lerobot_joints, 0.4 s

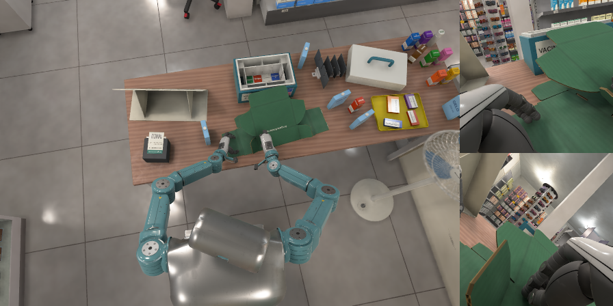R joints 50 43 -83 86 141 42 -69, 598 -224 826, 59 5 -80, 80 7 60, 0, tips 11 46 122, 21 46 124, 3 52 126. L joints 62 5 -96 62 6 -35 118, 570 -79 796, 14 -53 -84, -99 -11 -10, 63, tips 25 -14 124, 21 -89 126, 6 -94 124. Torso joints 332. Base. Camera 73 -11 2278, 29 -3 -96, -8 -100 0
{"right_j1.pos": 49.5, "right_j2.pos": 42.6, "right_j3.pos": -83.3, "right_j4.pos": 85.6, "right_j5.pos": 141.4, "right_j6.pos": 42.2, "right_j7.pos": -68.6, "right_grip.pos": 0, "right_thumb_x.pos": 11.3, "right_thumb_y.pos": 45.7, "right_thumb_z.pos": 121.8, "right_index_x.pos": 21.0, "right_index_y.pos": 45.9, "right_index_z.pos": 124.0, "right_middle_x.pos": 3.2, "right_middle_y.pos": 52.3, "right_middle_z.pos": 126.2, "left_j1.pos": 61.9, "left_j2.pos": 5.2, "left_j3.pos": -96.0, "left_j4.pos": 61.7, "left_j5.pos": 5.9, "left_j6.pos": -35.1, "left_j7.pos": 118.3, "left_grip.pos": 66, "left_thumb_x.pos": 24.9, "left_thumb_y.pos": -13.6, "left_thumb_z.pos": 124.2, "left_index_x.pos": 21.2, "left_index_y.pos": -88.7, "left_index_z.pos": 125.7, "left_middle_x.pos": 6.4, "left_middle_y.pos": -94.3, "left_middle_z.pos": 123.7, "t1.pos": 332.1, "forward.pos": 0.0, "left.pos": 0.0, "turn_left.pos": 0.0}

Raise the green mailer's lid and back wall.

{"right_j1.pos": 49.3, "right_j2.pos": 42.1, "right_j3.pos": -83.4, "right_j4.pos": 84.2, "right_j5.pos": 141.2, "right_j6.pos": 41.4, "right_j7.pos": -67.9, "right_grip.pos": 0, "right_thumb_x.pos": 15.3, "right_thumb_y.pos": 47.2, "right_thumb_z.pos": 121.8, "right_index_x.pos": 20.4, "right_index_y.pos": 45.0, "right_index_z.pos": 123.8, "right_middle_x.pos": 4.3, "right_middle_y.pos": 47.3, "right_middle_z.pos": 124.2, "left_j1.pos": 61.3, "left_j2.pos": 3.9, "left_j3.pos": -97.1, "left_j4.pos": 58.3, "left_j5.pos": 8.0, "left_j6.pos": -33.0, "left_j7.pos": 117.2, "left_grip.pos": 71, "left_thumb_x.pos": 14.8, "left_thumb_y.pos": -5.8, "left_thumb_z.pos": 124.3, "left_index_x.pos": 21.2, "left_index_y.pos": -88.9, "left_index_z.pos": 125.6, "left_middle_x.pos": 4.1, "left_middle_y.pos": -88.8, "left_middle_z.pos": 125.2, "t1.pos": 330.9, "forward.pos": 0.0, "left.pos": 0.0, "turn_left.pos": 0.0}
